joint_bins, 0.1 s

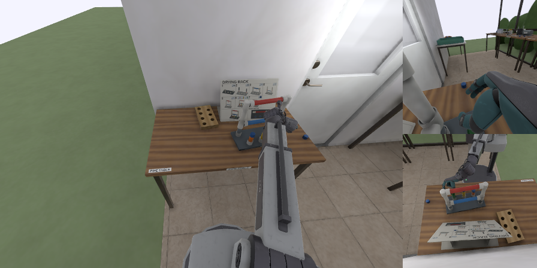R joints 10 90 118 -47 -63 124, 741 -257 152, 64 -19 -75, -31 -95 -1, 41, tips 15 19 122, 23 76 123, 7 75 123, -8 32 78, -18 32 70. Torso joints 561. Base. Camera 33 180 776, 67 8 -74, 12 -99 0

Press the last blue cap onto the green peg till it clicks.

135 124 134 129 135 126 113 128 128 128 128 128 128 128 128 128 128 128 128 128 128 128 128 128 128 128
